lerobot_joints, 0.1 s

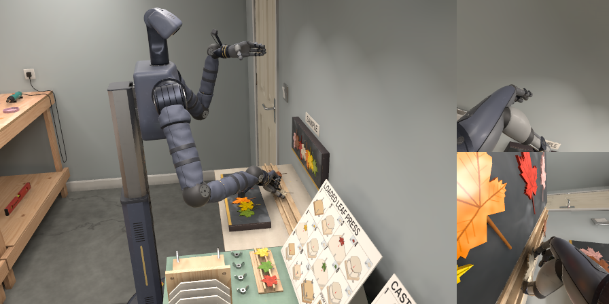R joints 7 30 -41 99 -144 28 111, 498 -91 25, 72 -2 -70, 4 100 1, 34, tips 15 13 124, 15 80 125, 6 43 74, -10 40 66, -21 39 60. L joints 30 33 23 131 77 -74 63, 463 224 579, 28 -94 -21, -93 -20 -32, 96, tips 15 12 123, 21 -106 124, 4 -106 125, -13 -107 122, -28 -104 102. Torso joints 854. Camera 45 -1626 857, 14 92 -37, 98 -17 -5
{"right_j1.pos": 7.2, "right_j2.pos": 30.3, "right_j3.pos": -40.7, "right_j4.pos": 98.9, "right_j5.pos": -144.0, "right_j6.pos": 28.1, "right_j7.pos": 110.7, "right_grip.pos": 35, "right_thumb_x.pos": 15.2, "right_thumb_y.pos": 13.0, "right_thumb_z.pos": 124.4, "right_index_x.pos": 14.7, "right_index_y.pos": 80.4, "right_index_z.pos": 125.4, "right_middle_x.pos": 6.0, "right_middle_y.pos": 43.5, "right_middle_z.pos": 74.4, "right_ring_x.pos": -9.6, "right_ring_y.pos": 40.1, "right_ring_z.pos": 66.2, "right_little_x.pos": -21.4, "right_little_y.pos": 39.1, "right_little_z.pos": 59.7, "left_j1.pos": 30.1, "left_j2.pos": 32.8, "left_j3.pos": 22.8, "left_j4.pos": 130.8, "left_j5.pos": 77.4, "left_j6.pos": -73.5, "left_j7.pos": 63.4, "left_grip.pos": 100, "left_thumb_x.pos": 15.0, "left_thumb_y.pos": 12.0, "left_thumb_z.pos": 123.1, "left_index_x.pos": 21.1, "left_index_y.pos": -105.6, "left_index_z.pos": 124.2, "left_middle_x.pos": 4.0, "left_middle_y.pos": -106.2, "left_middle_z.pos": 125.3, "left_ring_x.pos": -12.6, "left_ring_y.pos": -106.9, "left_ring_z.pos": 121.5, "left_little_x.pos": -28.1, "left_little_y.pos": -104.4, "left_little_z.pos": 102.2, "t1.pos": 854.3}

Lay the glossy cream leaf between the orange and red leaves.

{"right_j1.pos": 7.2, "right_j2.pos": 30.3, "right_j3.pos": -40.7, "right_j4.pos": 98.9, "right_j5.pos": -144.0, "right_j6.pos": 28.1, "right_j7.pos": 110.7, "right_grip.pos": 28, "right_thumb_x.pos": 15.2, "right_thumb_y.pos": 18.0, "right_thumb_z.pos": 124.4, "right_index_x.pos": 14.7, "right_index_y.pos": 75.4, "right_index_z.pos": 125.4, "right_middle_x.pos": 6.1, "right_middle_y.pos": 43.5, "right_middle_z.pos": 74.2, "right_ring_x.pos": -9.6, "right_ring_y.pos": 40.1, "right_ring_z.pos": 66.3, "right_little_x.pos": -21.3, "right_little_y.pos": 39.1, "right_little_z.pos": 59.8, "left_j1.pos": 30.1, "left_j2.pos": 32.8, "left_j3.pos": 22.8, "left_j4.pos": 130.8, "left_j5.pos": 77.4, "left_j6.pos": -73.5, "left_j7.pos": 63.4, "left_grip.pos": 100, "left_thumb_x.pos": 15.0, "left_thumb_y.pos": 12.0, "left_thumb_z.pos": 123.1, "left_index_x.pos": 21.1, "left_index_y.pos": -105.6, "left_index_z.pos": 124.2, "left_middle_x.pos": 4.0, "left_middle_y.pos": -106.2, "left_middle_z.pos": 125.3, "left_ring_x.pos": -12.6, "left_ring_y.pos": -106.9, "left_ring_z.pos": 121.5, "left_little_x.pos": -28.1, "left_little_y.pos": -104.4, "left_little_z.pos": 102.2, "t1.pos": 854.3}
